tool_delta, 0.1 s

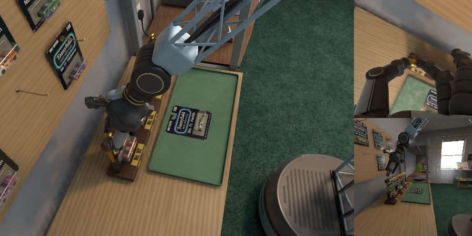R -200 641 395, -51 86 -3, -17 -7 98, 13, tips 0 -20 175, 30 96 176, 0 16 177, -30 94 177. Base. Camera 1700, -2 82 57, 100 2 0

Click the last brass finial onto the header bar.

R510504510500500500487t500528486i500500500m500456472r500500500
